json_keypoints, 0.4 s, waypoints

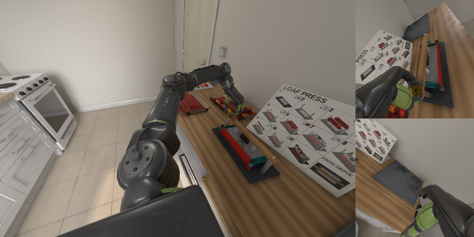R 280 -286 365, 0 0 -100, 100 0 0, 96, tips 15 -12 123, 21 106 124, 4 106 125, -12 107 122, -28 104 102. L 494 492 133, -1 1 -100, -47 88 1, 22, tips 15 -28 125, 24 -65 126, 6 -65 125, -10 -43 56, -22 -41 51. Base. Head 71 37. Camera 48 82 498, 26 75 -60, 94 -33 0
{"right": {"points": [279.9, -285.7, 485.3, 221.8, -285.8, 365.3, 337.8, -285.9, 365.2], "thumb": [15.0, -12.1, 123.0], "index": [21.1, 105.7, 124.2], "middle": [4.0, 106.4, 125.3], "ring": [-12.5, 106.8, 121.6], "little": [-28.1, 104.4, 102.2]}, "left": {"points": [494.3, 490.7, 253.2, 483.8, 510.4, 133.5, 503.4, 473.5, 133.0], "thumb": [15.3, -28.2, 124.5], "index": [24.2, -64.9, 125.6], "middle": [6.3, -65.2, 124.9], "ring": [-10.1, -43.3, 55.7], "little": [-21.8, -41.5, 50.7]}, "base": [0.0, 0.0, 0.000], "head": [1.237, 0.649]}

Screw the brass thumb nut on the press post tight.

{"right": {"points": [281.0, -285.6, 484.9, 222.9, -285.7, 365.0, 338.9, -285.7, 364.8], "thumb": [14.9, -12.0, 123.1], "index": [21.1, 105.6, 124.3], "middle": [3.9, 106.3, 125.3], "ring": [-12.6, 106.7, 121.6], "little": [-28.2, 104.3, 102.2]}, "left": {"points": [496.7, 490.0, 251.2, 482.7, 513.1, 131.6, 508.3, 469.5, 130.9], "thumb": [15.4, -22.7, 124.7], "index": [24.2, -70.3, 125.7], "middle": [6.3, -70.5, 124.9], "ring": [-10.3, -43.6, 55.4], "little": [-21.0, -40.5, 51.7]}, "base": [0.1, -0.2, -0.001]}
